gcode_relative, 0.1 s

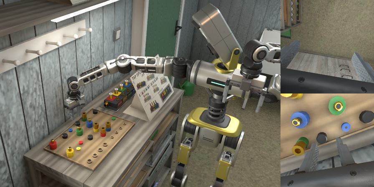R 327 -703 906, 0 0 -100, 99 -14 0, 38. L 381 135 1311, 0 0 -100, 0 100 0, 110. Base. Camera 1351 193 1857, -77 -38 -51, -47 88 6

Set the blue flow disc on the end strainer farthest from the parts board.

M100 (base) 5.4 0.0 0.2
